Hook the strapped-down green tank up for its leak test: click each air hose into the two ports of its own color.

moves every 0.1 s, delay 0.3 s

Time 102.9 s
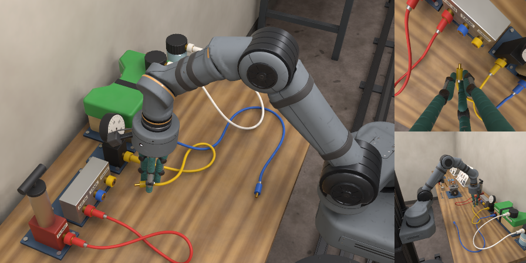C546 R474731434488599498420492560020e531629418

R492505498491516498500e491511510
R493505500491516497500
R494505501491515497500
R492504503493511498500
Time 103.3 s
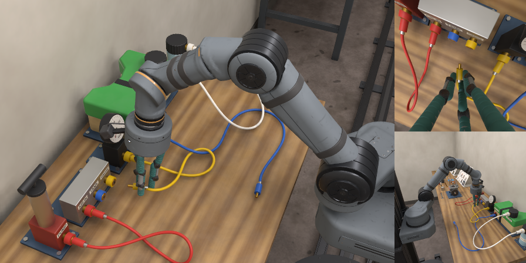C546 R471733433489599490438501578020e527633422

R490502504496507499500
hold
R498500501500501500500
R500500500
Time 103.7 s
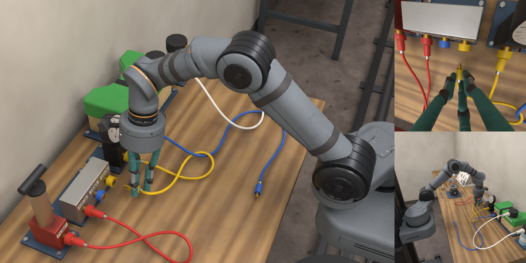C546 R467735434490598480455513588020e522637428

hold
hold
R496501501500504500500
R493503502499508499500
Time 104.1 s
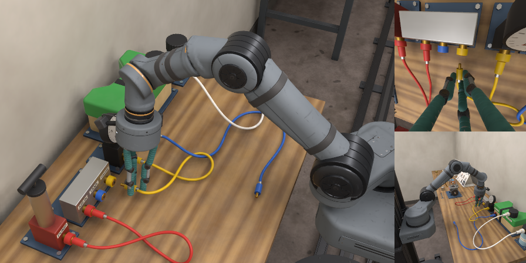C546 R466735434490598480456514589020e522637428

R492503503499506499500
R492501504
R493499503
R493499503
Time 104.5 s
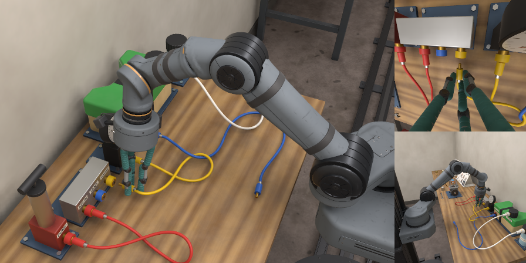C546 R464736435490597480463515592020e520638429

R492500504501501501500
R491500505
R489500507501500502500
R486500509
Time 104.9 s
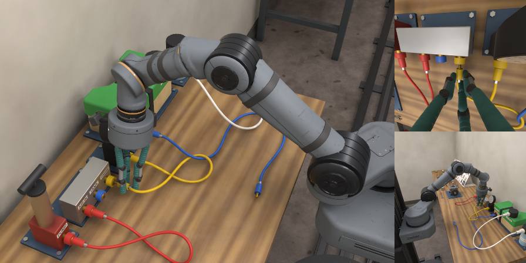C546 R461736436490598480464515592020e518640430

R485500511502501503500
R482500513
R482500513
R485500511
